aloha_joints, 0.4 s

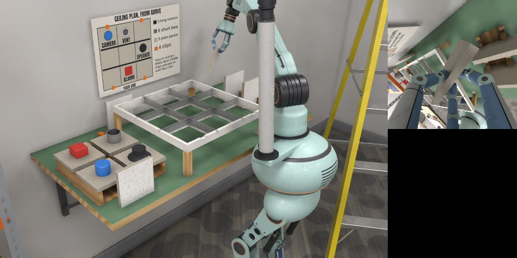R joints 32 48 40 25 97 118, 571 -241 284, 5 41 -91, -85 -46 -25, 21, tips 0 -17 147, 17 10 147, -16 10 146. Torso joints 303. Base. Camera -790 1264 891, 63 -62 -47, -70 -72 0
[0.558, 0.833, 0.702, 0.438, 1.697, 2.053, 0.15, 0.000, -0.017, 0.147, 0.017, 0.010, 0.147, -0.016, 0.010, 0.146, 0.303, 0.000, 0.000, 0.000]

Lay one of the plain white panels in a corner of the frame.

[0.566, 0.806, 0.765, 0.539, 1.720, 1.880, 0.04, 0.000, -0.004, 0.140, 0.011, 0.001, 0.143, -0.011, 0.001, 0.143, 0.303, 0.000, 0.000, 0.000]
